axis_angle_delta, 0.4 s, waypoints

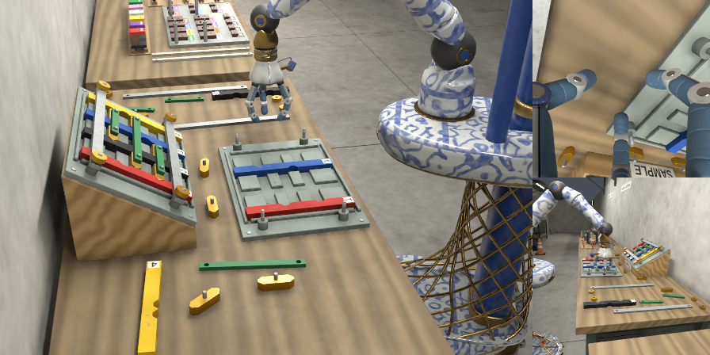R 521 124 69, -4 10 -99, -39 92 11, 58, tips 0 -37 147, 32 18 146, -32 18 146. Base. Camera 202 1645 784, 18 -84 -51, -98 -21 0

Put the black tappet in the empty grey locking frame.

position: 5.7 -13.6 -0.1; rotation: -0.87 -0.49 -0.11 2.9; gripper: 5.8; thumb: 0.0 0.0 0.0; index: -0.1 0.0 0.0; middle: 0.0 0.0 0.0
